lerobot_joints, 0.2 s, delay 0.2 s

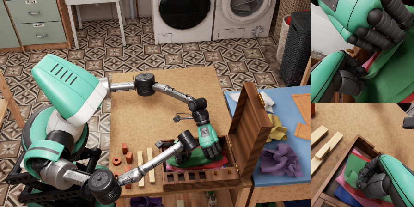R joints 129 24 -90 63 124 -91 -60, 619 -68 48, 0 -19 -98, -24 95 -19, 0, tips 15 42 123, 21 58 125, 4 55 126, -13 55 122, -29 57 110. L joints 115 20 -75 60 102 -57 -48, 745 -13 41, 34 -11 -93, -18 97 -18, 1, tips 15 -38 124, 21 -54 126, 4 -55 126, -13 -55 122, -28 -56 110. Torso joints 57. Base. Camera 716 -871 1171, -16 70 -70, 98 18 -4
{"right_j1.pos": 128.7, "right_j2.pos": 23.9, "right_j3.pos": -89.7, "right_j4.pos": 63.5, "right_j5.pos": 123.6, "right_j6.pos": -90.9, "right_j7.pos": -59.9, "right_grip.pos": 0, "right_thumb_x.pos": 15.2, "right_thumb_y.pos": 41.9, "right_thumb_z.pos": 122.7, "right_index_x.pos": 21.1, "right_index_y.pos": 58.3, "right_index_z.pos": 125.2, "right_middle_x.pos": 3.5, "right_middle_y.pos": 54.8, "right_middle_z.pos": 125.7, "right_ring_x.pos": -12.9, "right_ring_y.pos": 55.3, "right_ring_z.pos": 122.3, "right_little_x.pos": -28.6, "right_little_y.pos": 56.8, "right_little_z.pos": 109.7, "left_j1.pos": 115.5, "left_j2.pos": 20.0, "left_j3.pos": -74.8, "left_j4.pos": 60.5, "left_j5.pos": 102.0, "left_j6.pos": -57.2, "left_j7.pos": -48.0, "left_grip.pos": 1, "left_thumb_x.pos": 15.2, "left_thumb_y.pos": -38.5, "left_thumb_z.pos": 123.6, "left_index_x.pos": 21.3, "left_index_y.pos": -53.7, "left_index_z.pos": 125.5, "left_middle_x.pos": 3.6, "left_middle_y.pos": -55.2, "left_middle_z.pos": 125.8, "left_ring_x.pos": -13.0, "left_ring_y.pos": -54.9, "left_ring_z.pos": 121.7, "left_little_x.pos": -28.0, "left_little_y.pos": -56.4, "left_little_z.pos": 109.8, "t1.pos": 57.3, "forward.pos": 0.0, "left.pos": 0.0, "turn_left.pos": 0.0}

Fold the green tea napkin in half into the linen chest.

{"right_j1.pos": 128.7, "right_j2.pos": 23.9, "right_j3.pos": -89.8, "right_j4.pos": 63.4, "right_j5.pos": 123.6, "right_j6.pos": -90.9, "right_j7.pos": -59.9, "right_grip.pos": 27, "right_thumb_x.pos": 15.2, "right_thumb_y.pos": 25.9, "right_thumb_z.pos": 124.1, "right_index_x.pos": 20.8, "right_index_y.pos": 67.7, "right_index_z.pos": 125.5, "right_middle_x.pos": 3.6, "right_middle_y.pos": 67.0, "right_middle_z.pos": 125.5, "right_ring_x.pos": -12.6, "right_ring_y.pos": 68.1, "right_ring_z.pos": 122.0, "right_little_x.pos": -27.9, "right_little_y.pos": 69.4, "right_little_z.pos": 109.5, "left_j1.pos": 115.5, "left_j2.pos": 20.0, "left_j3.pos": -74.8, "left_j4.pos": 60.5, "left_j5.pos": 102.0, "left_j6.pos": -57.3, "left_j7.pos": -48.0, "left_grip.pos": 28, "left_thumb_x.pos": 15.0, "left_thumb_y.pos": -26.0, "left_thumb_z.pos": 123.9, "left_index_x.pos": 21.3, "left_index_y.pos": -67.7, "left_index_z.pos": 124.5, "left_middle_x.pos": 4.6, "left_middle_y.pos": -67.2, "left_middle_z.pos": 124.8, "left_ring_x.pos": -12.7, "left_ring_y.pos": -67.4, "left_ring_z.pos": 121.7, "left_little_x.pos": -27.2, "left_little_y.pos": -69.6, "left_little_z.pos": 109.1, "t1.pos": 57.3, "forward.pos": 0.0, "left.pos": -0.1, "turn_left.pos": 0.0}
